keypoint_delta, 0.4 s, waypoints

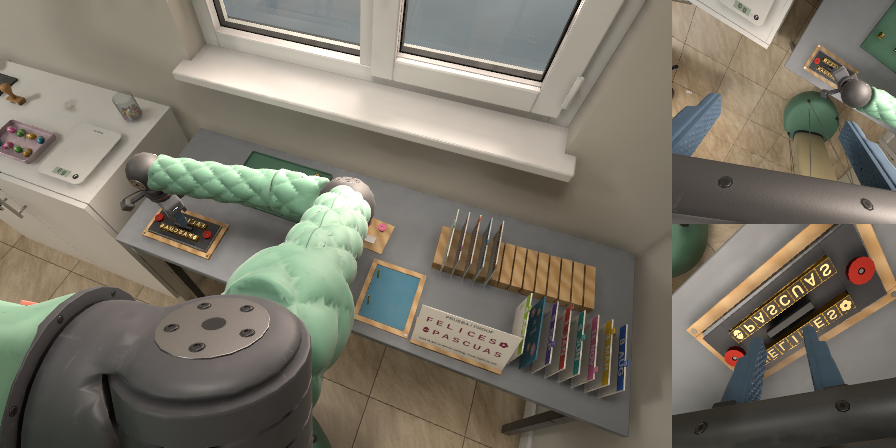R -480 944 605, 0 100 1, -70 -1 72, 35. L -716 368 683, 0 100 0, 100 0 -7, 110. Base. Camera 1783, -4 85 52, 100 4 0

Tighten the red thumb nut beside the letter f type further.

R516501495516499527486500471 L500500500500500500500500500 B500500500
